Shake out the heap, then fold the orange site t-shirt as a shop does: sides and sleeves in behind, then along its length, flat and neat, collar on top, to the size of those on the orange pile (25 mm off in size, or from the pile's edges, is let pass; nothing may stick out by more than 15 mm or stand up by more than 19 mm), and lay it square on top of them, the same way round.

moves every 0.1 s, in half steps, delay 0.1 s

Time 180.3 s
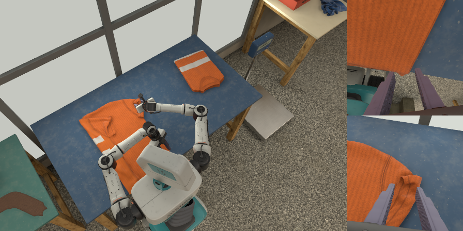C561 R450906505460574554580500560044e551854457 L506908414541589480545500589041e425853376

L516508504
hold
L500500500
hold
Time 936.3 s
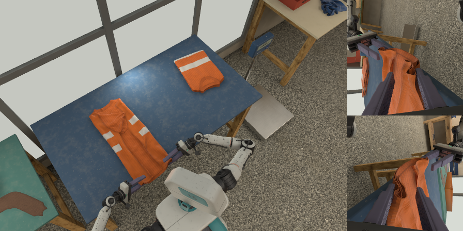C561 R501914399425544452446416507044e624877412 L468914372566544561494584446034e412866259

R500504504481512489500 L497504501484488484500
R502504501483510490484 L498504499485490485491
R504506500487508490500 L499506497490492490500
R504504500492504493496 L500506496494496494496
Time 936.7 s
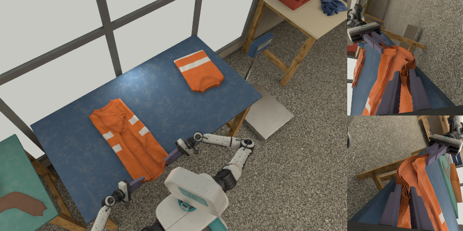C561 R501915400424544451440423523016e624877412 L468915372566544561508577437017e412866258

R505504498497502498500 L499506493497498498500
R505506498498500499494 L499506493498500499493
R506506497500500500494 L501504494500500500494
R504504497 L500504496500500500495
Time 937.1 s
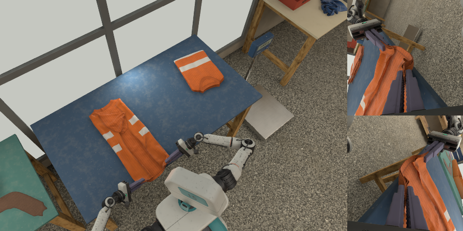C561 R502916400425544451439425526005e625877412 L468916370566544561510575435005e413866257

R504504497 L502504497
R503504499 L502504497
R503504499
hold
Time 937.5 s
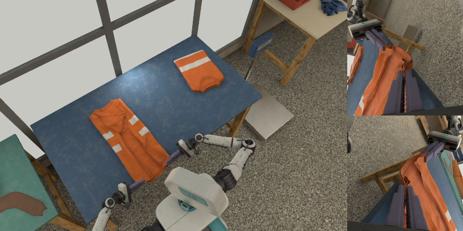C561 R503917399425544451439425526005e625877412 L468917370566544561510575435004e413866257

R500500500
hold
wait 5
R505496496501498503500 L502498497502502501500
R508492491503498504500 L503494495503502502500
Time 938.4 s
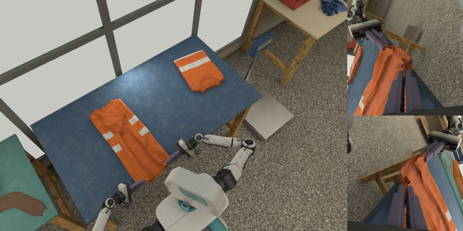C561 R503917399425544451440424525005e626876411 L468917369566544561510576435004e413866257

R510490487504496505500 L504492493505502503500
R511488485504496505500 L503490490507504504500
R512486486503496506500 L503486490508506502500
R512482486503494506500 L505484491508506502500
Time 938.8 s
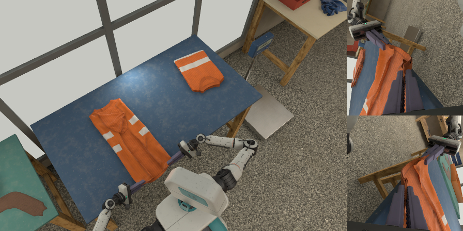C561 R506914396424542451442421521005e629874410 L469914367567542561506579439004e413865255

R510480487505494507500 L505482491507506504500
R509478489505494507500 L505480491507504504500
R508474493498498503500 L504476493504502497500
R507470495490502501500 L503472495501500489500
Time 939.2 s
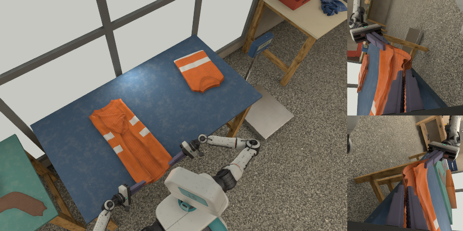C561 R508909394424540449445418518005e631871409 L470910366568540561504582442004e414863253

R505466496486502501500 L503468495499498486500
R505462496484502500500e506482501 L503464495497496485500
R504460497484502500500 L503460495497496485500
R504458497483504502500 L502456497497498485500
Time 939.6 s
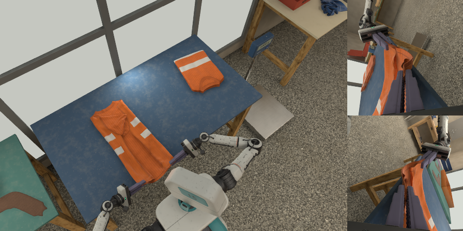C561 R509901393423534446446421528005e632868409 L470902365571533562514579441004e415861250

R501456498483504502500 L502456497497498485500
R501456498484504500500 L501456498497496485500
R501456498485502498500 L501458498495496484500
R501458498485502498500 L501458498494498485500
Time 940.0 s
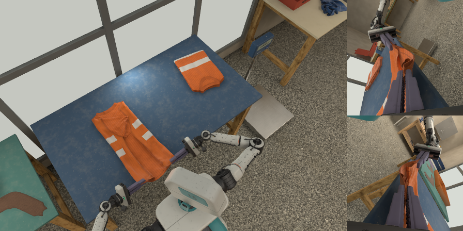C561 R509891393421527445447425539005e634865409 L471892364573527563525575439004e415859248

R500458500485502498500 L500458500494498485500
R500458500487502499500 L500458500494498485500
R500460500487502499500 L500460500496498486500
R500462500487502499500 L500462500496498486500
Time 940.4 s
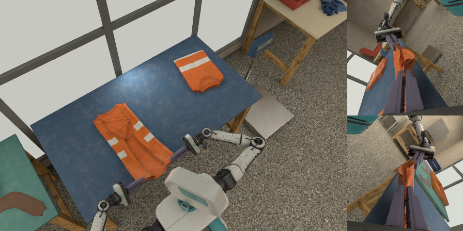C561 R509882392421522443446430548005e634863409 L471883364574522563533570436004e415857247

R499462502487502499500 L500464500495498488500
R499464502488502498500 L500464500497498489500
R500468500489502499500 L500466500497498489500
R500470500489500499500 L500470500497500489500
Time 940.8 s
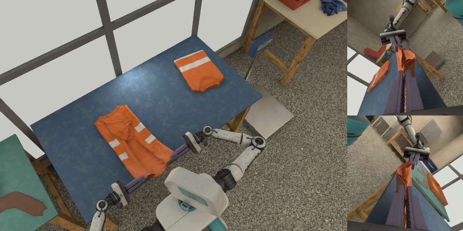C561 R509875393420518443446436555005e635861409 L471876364575518564540564435004e416856246

R500472500491500500500 L500474500496500491500
R499476502493502501500 L500478500497498494500
R500486500496502500500 L500486500
L500496500499500497500
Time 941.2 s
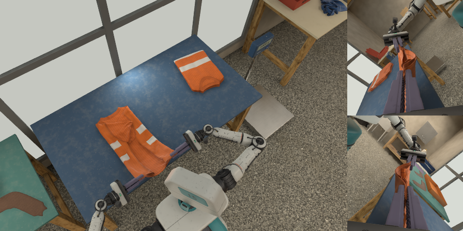C561 R509870393420515442446439558005e635861409 L471871364575516564543561434004e416855246

hold
hold
L500500500
hold
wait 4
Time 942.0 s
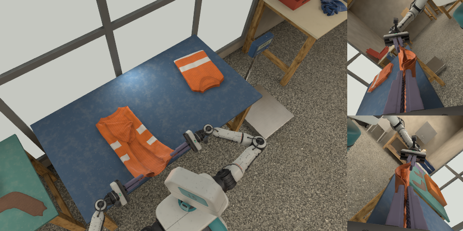C561 R509870393420515442446439558005e635861409 L471871364576515563543561433004e416855246

hold
R497496505497500498500 L495494504497498496500
R494492510491502495500 L492490509495498493500
R489488515487504495500 L489488512491496491500
R488486516487504495500 L488486514491496488500
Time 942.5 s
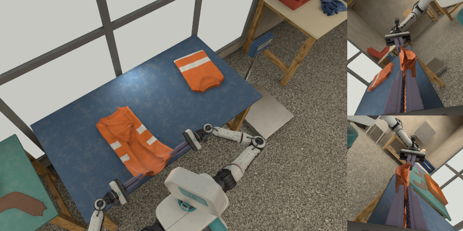C561 R508868395419514443446444563005e634862410 L469869366575514564547556432004e415856247

R487484518485504494500 L485484515492496486500
R484484521483504493500 L483484518490494485500e494496510
R483484522483506493500 L482482520488494484500
R484484525482506492500 L479482521488494484500
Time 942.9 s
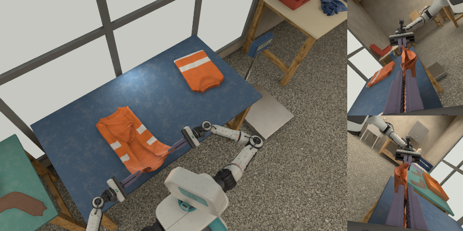C561 R505865399418511444445455570005e630865412 L466866369574511566555545430004e414856250

R482482524480506491500 L480484523486494483500
R481482526478506490500 L479484525486494481500
R481484526477504492500 L480484523486496481500
R481486526477504492500 L480486523486496481500
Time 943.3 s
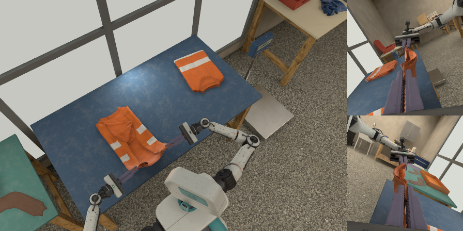C561 R501861405417508445445471578005e626867415 L461862374573509567563529428004e412857254

R482488524480506491500 L480488523487494481500
R483488522482506492500 L481488521488494484500
R484490521483504493500 L485490519489496487500
R487492518487502495500 L488492516491498488500
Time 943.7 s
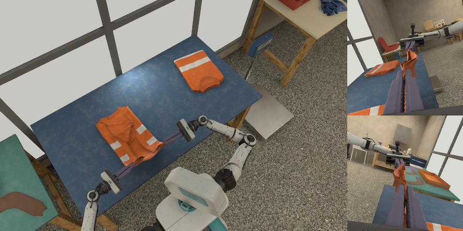C561 R497858410416505447447486583005e622868417 L457860379572506569568515428004e411858258

R492494509 L493496508
R498498503498502499500
hold
L500500500
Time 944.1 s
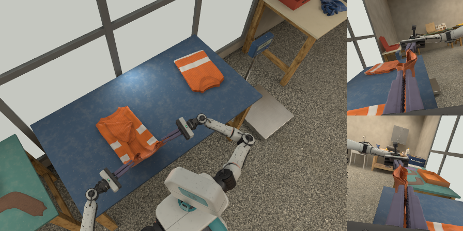C561 R496858411415505447447490584005e621869418 L456859380572505569568511428004e411858259

hold
B501500500
B508500500
B521500500
B535500501
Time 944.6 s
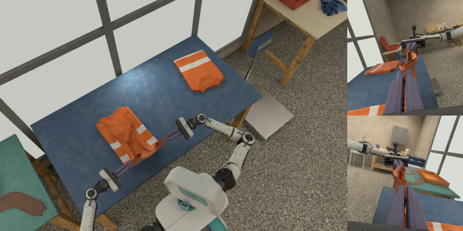C561 R494858414415505447447489584005e619869421 L454859383572505569569512428004e409858262

B546500501
R499500502500498500500 B554500501
B559500501
B560500501
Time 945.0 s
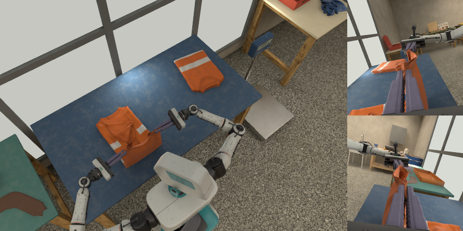C561 R480858432416505447446489584005e604869439 L440859401572505569569511428004e395858280

B558500501
B552500501
B544500501
B532500501
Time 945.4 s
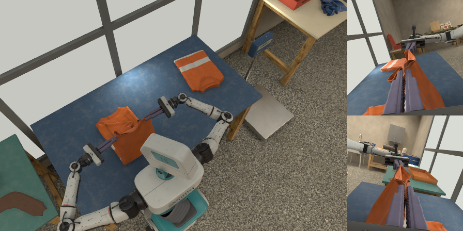C561 R465858451416505446446489584005e590869458 L426859420572505569569511428004e381858298

B519500501
R502498497
hold
hold
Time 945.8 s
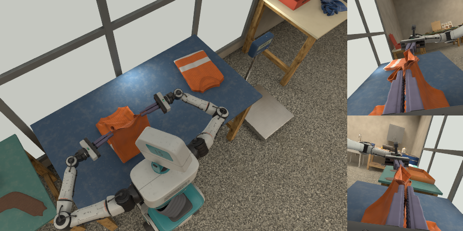C561 R462858455416505446446489583005e587869463 L423859424572505570569511428004e378858302

hold
hold
hold
hold
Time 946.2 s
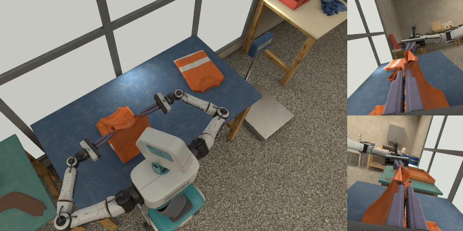C561 R462858455416505446446489583005e587869462 L423859424571505570569511428004e378858301

hold
hold
hold
hold
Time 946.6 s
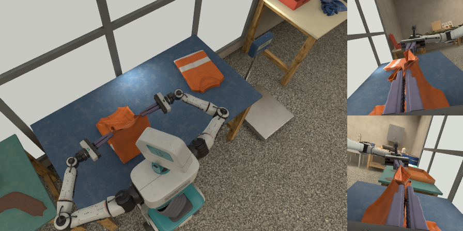C561 R462858455416505446446489583005e587869462 L423859424571505570569511428004e378858302

hold
hold
hold
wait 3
R499496502498500499500 L499496502498500499500
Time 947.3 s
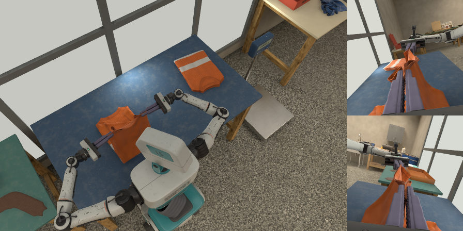C561 R462858455416505446446489583005e587869462 L423859424571505570569511428004e378858302

R499490502 L499490502497500496500
R497488501497500498500 L496488503497500496500
R496488503 L495488504497500496500
R495488504497500498500 L497488505497502496500
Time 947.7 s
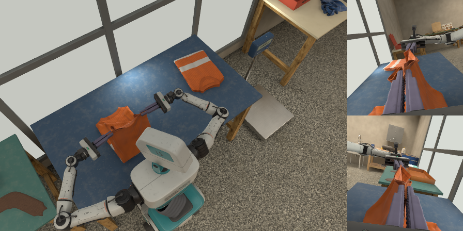C561 R462855455416505446446492584005e586868463 L422857424572505570569508428004e378858302

R497490505494500499500 L497490505497502496500
R497492505494500499500 L495490504497500494500
R494492506495500497500 L494490506497500494500
R494492506495500497500 L494492506496500495500
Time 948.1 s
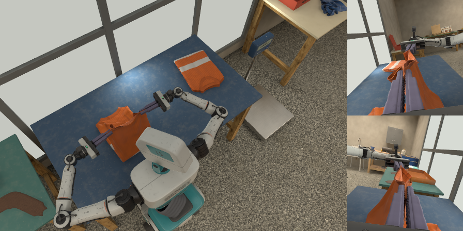C561 R461853456416504446446496584005e584868464 L421855425573504569569504427004e377858304

R493494508495500497500 L493494508496500495500
R493496508495500497500 L492498509496500495500
R493500508495502497500 L492500509497500494500
R492504509 L492504509497500496500
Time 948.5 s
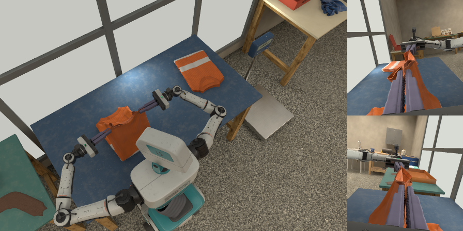C561 R459853458416504446446501584005e583868465 L420854427573503568569499427004e377858306

R491508511497502498500 L491510511497500498500
R489514512 L490514513497500498500
R488520514497500498500 L489518512497498496500
R488522514497500498500 L488522514497498496500
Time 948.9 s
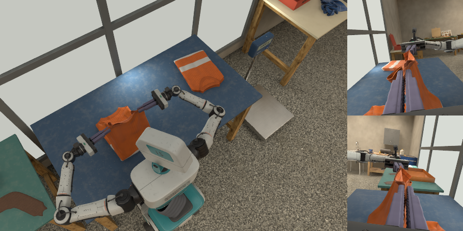C561 R457856461416504446446503584005e580870466 L418857430573504569569497427004e377860309

R488524514497502498500 L487524515
R487526515497502498500 L487526515497500498500
R488528516 L488528514
R488528516497500498500 L488528514497498496500
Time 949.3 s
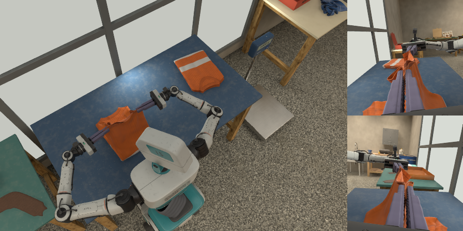C561 R454861464415503447447506585005e577873466 L415862433573504569569494428004e376862312

R488526514497500498500 L487526515497498496500
R488526514497502496500 L487524515497498498500
R488524514497502496500 L489524515497498498500
R488522514497502498500 L490522513497498498500
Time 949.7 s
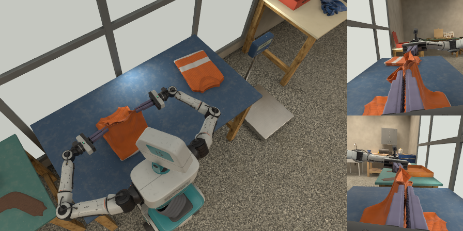C561 R452867467415504447448509585005e574875467 L412868436572504570570491429004e376865315

R488520514497502498500 L489522512497498498500
R490520513497502496500 L489520512495498497500
R490518513497502496500 L490520513
R490518510497502498500 L491518511497498498500
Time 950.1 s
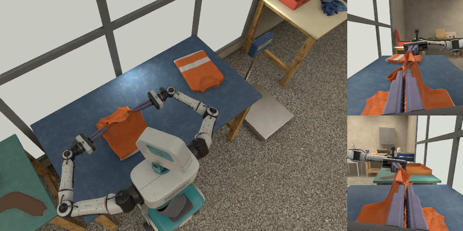C561 R449871470415504448449512585005e571877467 L410873439571504570570488430004e376866318

R490520510497502498500 L491518511497498496500
R491518511497502496500 L490518510497498496500
R491516511 L490518510497498498500
R491516511498502499500 L491516511e499498511
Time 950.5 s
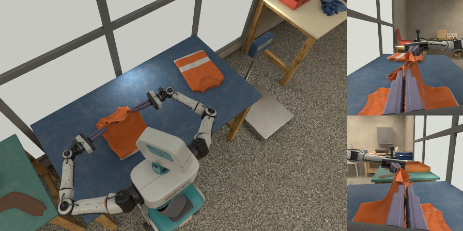C561 R447875472414505449450514585005e569878467 L408877442570505571571485431004e377868320

R492516509497502498500 L492514509497498498500
R492514509 L493514508
R493512508499502497500 L493512508498498499500
R494512506 L493512508498498499500
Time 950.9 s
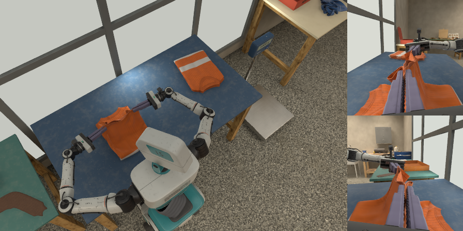C561 R446878474414505450451517586005e567879467 L406880444570505572571484432004e377869322

R494510506498502499500 L494510506
L498506503498500499500
hold
hold
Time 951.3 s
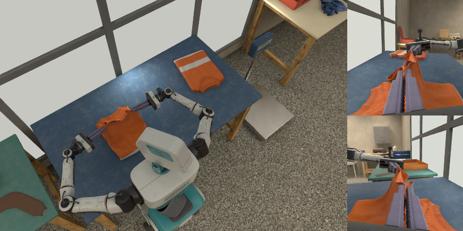C561 R445880475413505451452517586005e566880467 L406881444569505572571483432004e377869323

hold
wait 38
R496504503497502496500 L498504503497496498500
R493508505494506494500 L496508507494494494500
R492510507492508493500 L495510509492492493500
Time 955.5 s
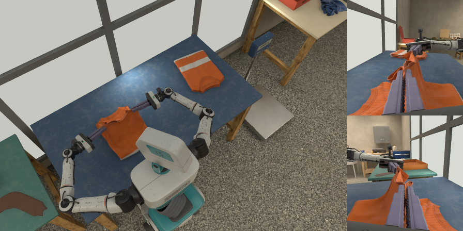C561 R444880476413506452453519586005e566880467 L405882445568506573572481434004e377869323

R491512509492510493500 L496510511490490494500
R489512508491510491500 L496512511490490494500
R487512507490510490500 L496512511489488491500
R486512508490512490500 L493514512487488490500
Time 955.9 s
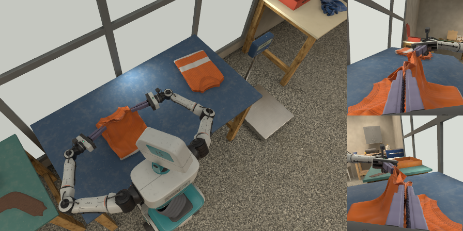C561 R442883477410508457461528588005e567879467 L404884447563508577576473441004e377869322

R488514509490514490500 L495514513486488492500
R488514509488514489500e508488502 L494512515486486492500
R486514508488514489500e507484504 L494512515486486492500
R486512508488514489500 L494514515484486491500
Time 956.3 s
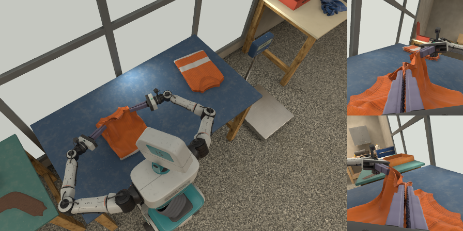C561 R439886479407513466473538588005e569877468 L403887450556512582579462452004e376867322

R485514510486514488500 L494514515485484489500
R485514510486516488500 L494512515485484489500
R486512508487516486500 L494512515484486491500
R486512508488514484500 L494512515483486493500
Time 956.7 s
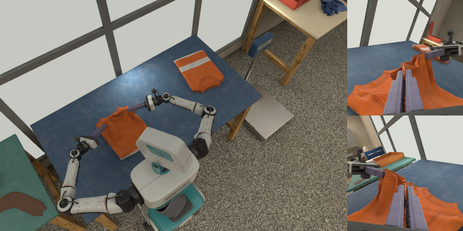C561 R436889481405518475487549586005e569874469 L402890454548518586580451466004e376864322

R486512508491514483500 L497512514481486494500
R485512506492514482500 L497512514480486495500
R487512507493514480500 L495512513479486497500
R487512507493512480500 L496512511479486500500
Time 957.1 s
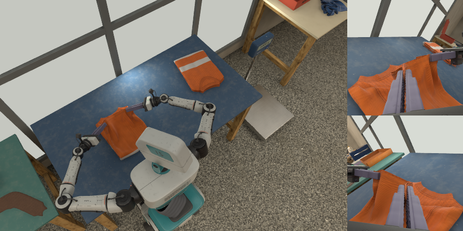C561 R433891483406529483502556583005e567865472 L401893457540529587581444482004e374856325

R489512508495512481500 L496512511479488500500
R490512506495512481500 L498510512479490500500
R490510506495512481500 L496510511479488500500
R490508506494510483500 L497508510480488498500
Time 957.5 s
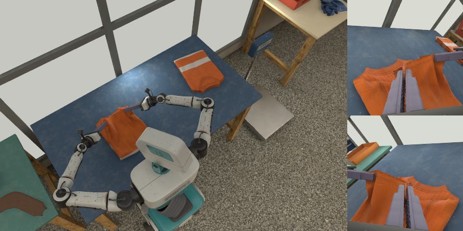C561 R430894484410542490518558579005e563855474 L400895460532542585582442497004e375842332

R491508504494510483500 L498508508482490499500
R494508503495510484500 L498508508484490500500
R494506503496508486500 L499506506485492498500
R494504503496508486500 L499504506487492499500
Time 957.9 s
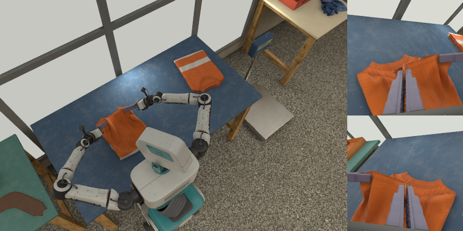C561 R428896485415552494531558575005e558847475 L400897461526552581581442511004e377830339

R494504503497506489500 L497504505488494500500
R498502503498504495500
R500502500 L500500500498498499500
L500500500
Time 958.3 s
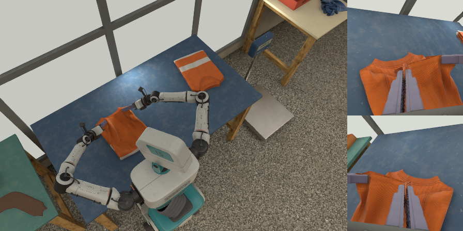C561 R427897486418557496537557573005e555843475 L399897462524558578580443518004e380825342

hold
hold
hold
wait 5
R501500503498500499500 L502504505497500498500
